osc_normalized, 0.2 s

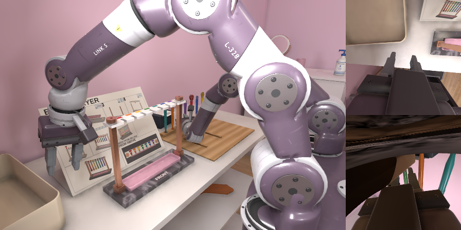R 658 -244 86, 81 -59 -2, 58 81 -6, 26. L 468 411 204, 24 12 -96, -16 -97 -16, 42. Base. Camera -13 567 486, 63 -70 -35, -75 -67 -1

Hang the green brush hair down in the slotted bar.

[0.010, 0.024, -0.013, 0.051, -0.067, -0.021, 0.44, 0.000, 0.000, 0.000, 0.000, 0.000, 0.000, 0.10, 0.000, 0.000, 0.000]
